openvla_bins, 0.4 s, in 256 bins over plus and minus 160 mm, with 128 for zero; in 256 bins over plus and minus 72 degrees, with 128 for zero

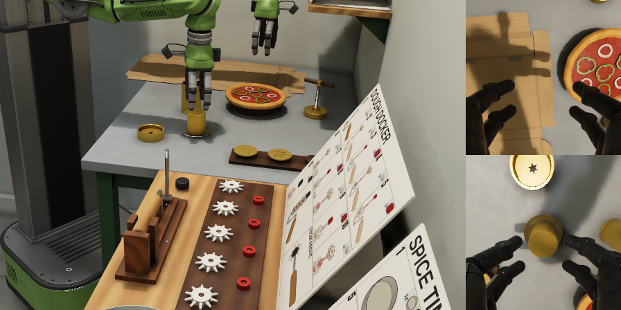R -91 -141 1354, -6 88 47, -17 -47 87, 50, tips 18 -33 147, 18 33 147, -18 33 147, -18 -33 147. L 96 -331 1621, -6 88 46, -25 44 -86, 71, tips 18 44 146, 18 -44 147, -18 -44 147, -18 43 147. Base. Camera 605, 6 -88 -46

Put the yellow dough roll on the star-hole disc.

125 158 143 128 128 128 56 128 138 128 128 118 128 128 118 128 128 138 128 128 128 128 128 128 128 145 128 128 128 128 128 128 128 128 128 128 128 128 128 128 128
